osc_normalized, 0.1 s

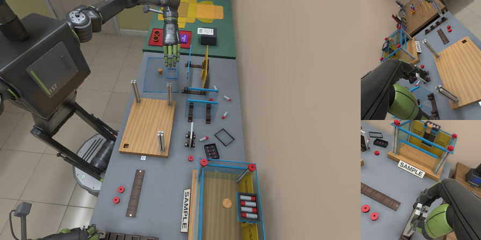R 449 -385 210, -11 30 -95, 93 36 0, 16, tips 15 29 124, 24 60 126, 7 61 125, -10 42 57, -22 42 51. L 389 332 315, 4 -7 -100, -42 90 -8, 96, tips 15 12 123, 21 -106 124, 4 -106 125, -13 -107 122, -28 -104 102. Base. Camera 711 -321 892, -20 52 -83, 92 39 3

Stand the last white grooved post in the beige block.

[-0.020, 0.088, 0.018, 0.015, 0.005, 0.114, 0.96, 0.000, 0.000, 0.000, 0.000, 0.000, 0.000, 0.000, 0.000, 0.000, 0.000, 0.000, 0.000, 0.000, 0.000, 0.000, 0.000, 0.000, 0.000, 0.000, 0.000, 0.000, -1.00, 0.000, 0.000, 0.000, 0.000, 0.000, 0.000, 0.000, 0.000, 0.000, 0.000, 0.000, 0.000, 0.000, 0.000, 0.000, 0.000, 0.000, 0.000]
